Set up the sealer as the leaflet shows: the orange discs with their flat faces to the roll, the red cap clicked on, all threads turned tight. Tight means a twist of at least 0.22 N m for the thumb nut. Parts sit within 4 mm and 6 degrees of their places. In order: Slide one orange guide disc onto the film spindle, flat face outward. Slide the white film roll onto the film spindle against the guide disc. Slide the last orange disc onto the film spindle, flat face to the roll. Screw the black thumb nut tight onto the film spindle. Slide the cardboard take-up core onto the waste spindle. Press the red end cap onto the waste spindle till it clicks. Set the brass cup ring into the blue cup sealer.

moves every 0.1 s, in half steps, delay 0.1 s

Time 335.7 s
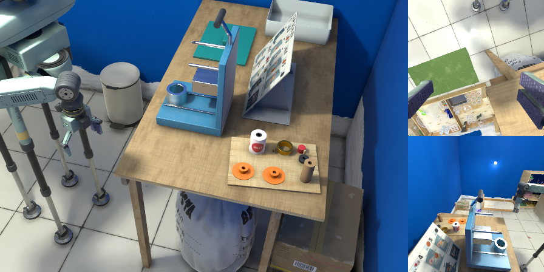C546 R403765494500600500556500583120e315723497

hold
R513496485505512491500
R535490463512528477500
R554484438523546461500
R564478413533560452500e489550490
R564476395540568448500
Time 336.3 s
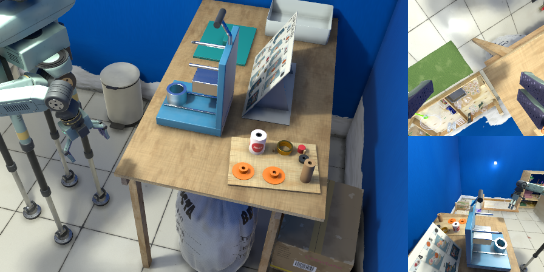C546 R412763484522597510573477565120e314728495

R558474386544570447500
R549474381548568448500
R541474373555568448500
R532476369561566448500
R524478367565562448500e510578489
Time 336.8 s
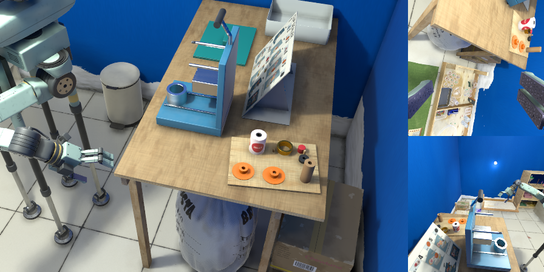C546 R426756453572567519569428492120e313746491

R515480368567556448500e516572488
R509482368570552447500
R503484368572546446500
R497482367575542442500
R492482369579536439500
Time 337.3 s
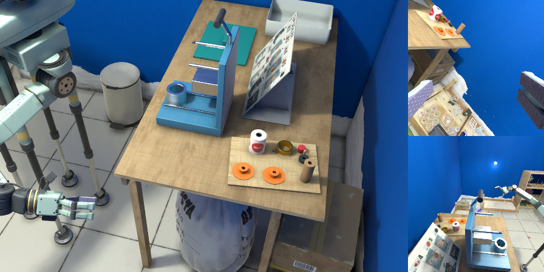C546 R428751417599516505514438423120e320766487

R486480374575532436500
R483478377574526434500
R480474380573520429500e569552489
R479470390568514427500
R476464393565512422500
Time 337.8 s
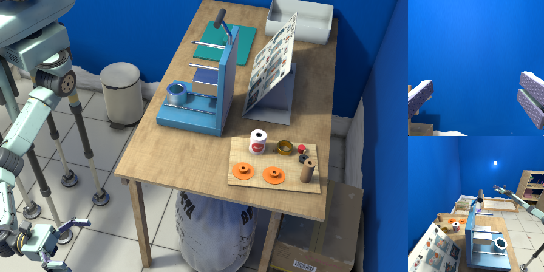C546 R424745385590464476477507403120e336783483

R478458400560506419500
R482450408557502415500
R489444423552498412500
R496438434547492406500
R513434447542488402500
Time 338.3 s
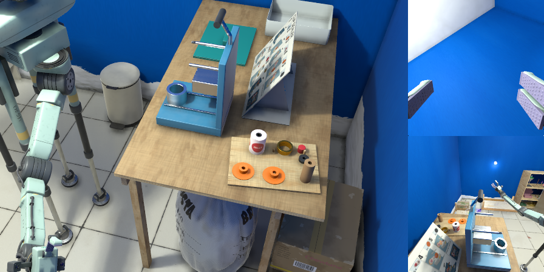C546 R420732361548431446507564423120e361788480

R528432465538486403500
R545436485534482402500
R561440501533480399500
R575452520533482397500e645436541
R587466537535484398500
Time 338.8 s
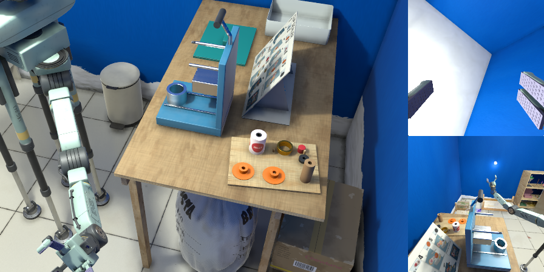C546 R430715355495433426573548451120e397777482

R585488551537490405500
R579508561541494412500
R564530567544498424500
R552544572545502433500
R538556577549506440500
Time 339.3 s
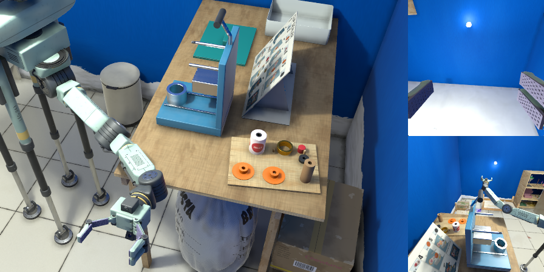C546 R450717370464481409593493465120e428760498

R525566584551510447500
R513572588551514452500
R503574595555516455500
R492570603554518457500
R484568608553520458500e524468542
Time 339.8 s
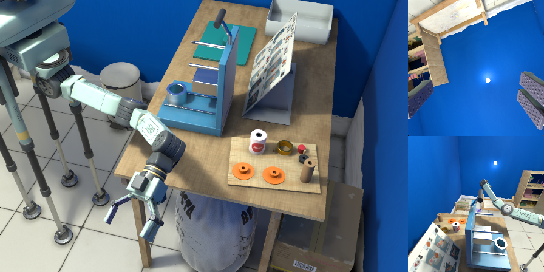C546 R455735393460541418580473447120e443750515

R482558608552520462500
R480546601546520469500
R480532586538518474500
R483518564528514480500
R489508541519510487500
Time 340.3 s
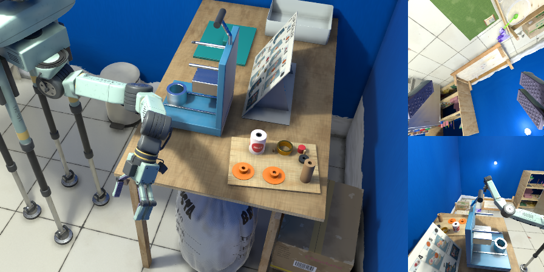C546 R452749420469580449563477426120e448743527

R493502517
hold
R496500499500502500500
hold
R498498499500500500460
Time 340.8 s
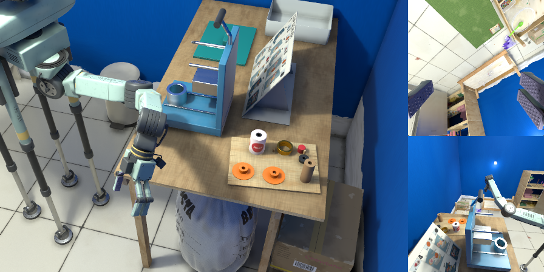C546 R450750423470584454559479422120e448741528

R497490510496512492460
R491480527491530482460
R488472536488552471460
R488470536488570458460
R489470534490582453460
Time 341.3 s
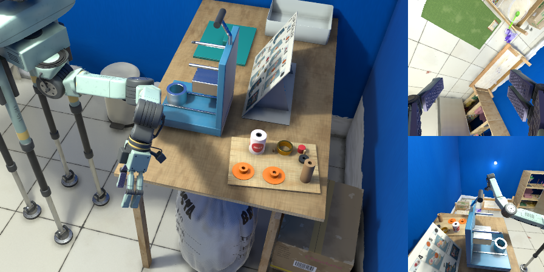C546 R449745429472586457530465411093e449739531

R491472533494584454460
R493474529497582457466e486454498
R493480521497572463500
R496490511499562470500
R500504500500550479500e489476490
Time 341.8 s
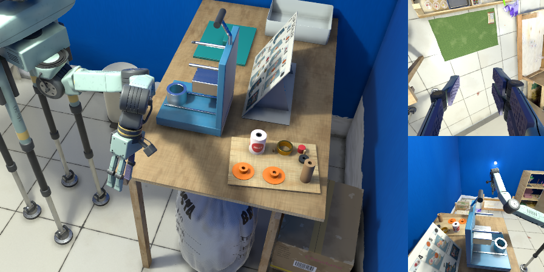C546 R447738436481593470451464420047e447730531

R504514489500552479500
R508522482502566475500
R507530477503582472500
R508534475505588470500
R510536476507594473500
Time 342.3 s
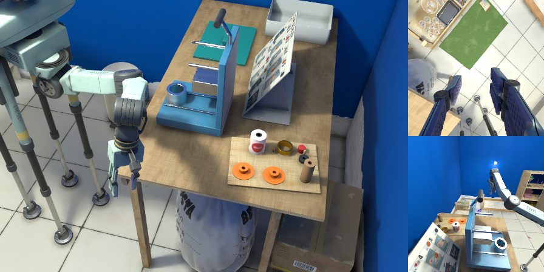C546 R448744432487598482408482465045e442726524

R509536478508594475500
R507536479509590480500
R506534481512584483500
R506532483510564489500
R505532485507542492500
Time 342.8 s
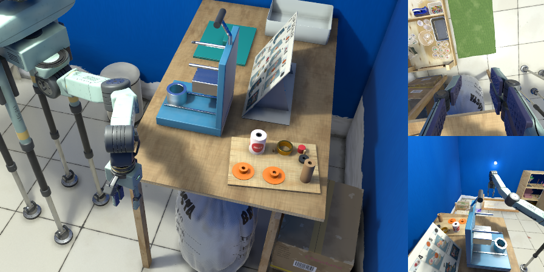C546 R450753427498600497410499543045e434726511

R505524491504524495500
R503512497
hold
hold
hold
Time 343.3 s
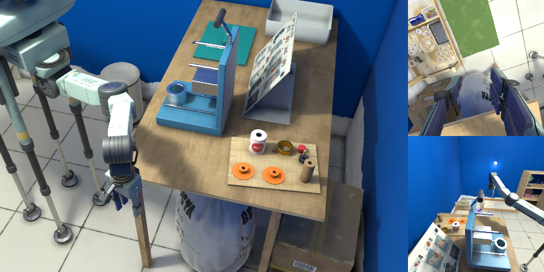C546 R451758425500600500417500556045e432728508

hold
B500498502
B500495504
B500493506
R499500497 B501491508
B501489510
B501488511
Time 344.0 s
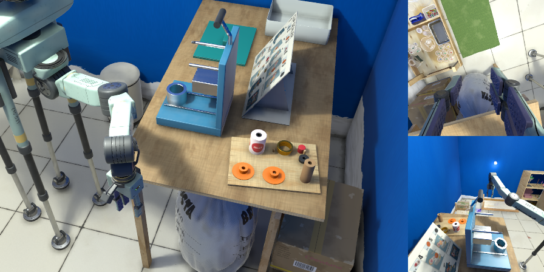C546 R452757425500600500416500555045e432728507

B501485513
B501483515
B501481517
B502479519
B502477521
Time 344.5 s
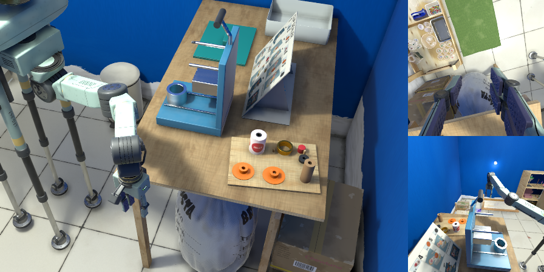C546 R457757425500600500414500550045e433728506

B502475522
B502474524
B502472525
B502470527
B502469528
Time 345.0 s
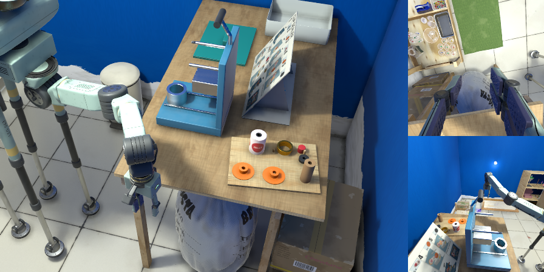C546 R465757425500600500410500543045e433728504

B503467530
B503465531
B503464532
B503463533
B504461535
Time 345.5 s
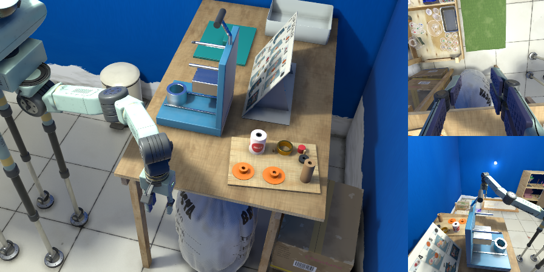C546 R474757426500600500405500532045e434728501

B504460536
B504460536
B503459537
B503458538
B504456539
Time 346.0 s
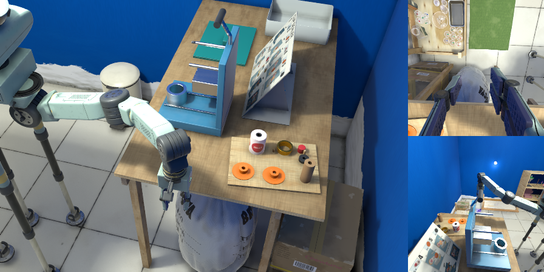C546 R486757430500600500402500519045e436728498

B504456540
B505454541
B505454542
B504454541
B504455541
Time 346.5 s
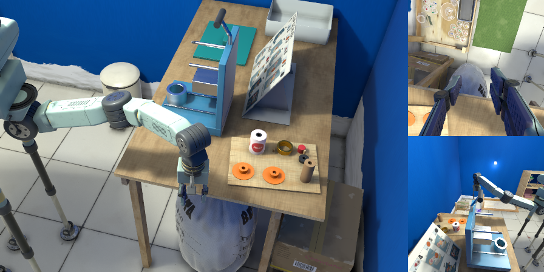C546 R498757435500600500400500504045e439728495

B504454541
B504454541
B504453542
B505453543
B505453542
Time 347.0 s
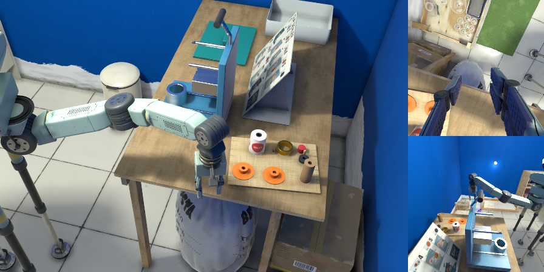C546 R510757442500600500401500488045e442728493

B504453542
B504453542
B504455541
B504455540
B504456539
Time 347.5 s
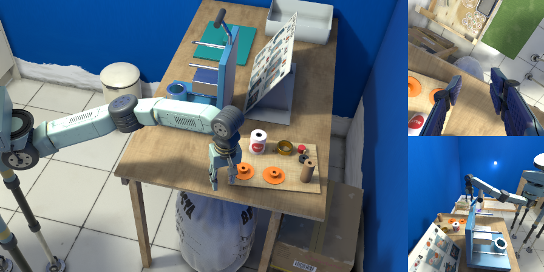C546 R520757452500600500404500473045e445728491

B504456540
B504458538
B504459537
B504459537
B504460536
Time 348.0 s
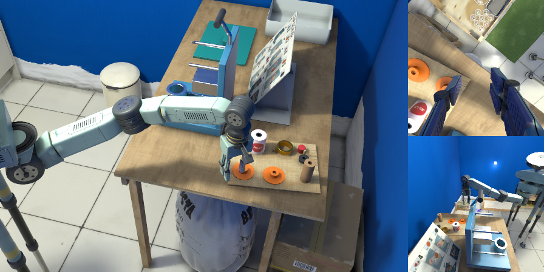C546 R529757462500600500409500459045e449728489

B503462534
B503463533
B503464532
B503466531
B503467529
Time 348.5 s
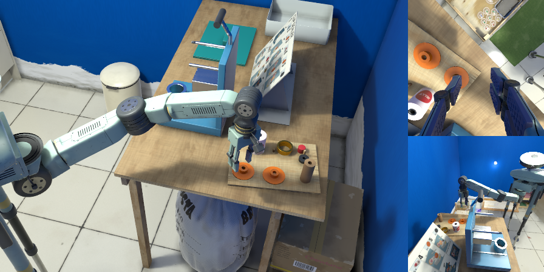C546 R535757471500600500415500448045e452728488

B502468529
B502471527
B502472525
B502473524
B502475522
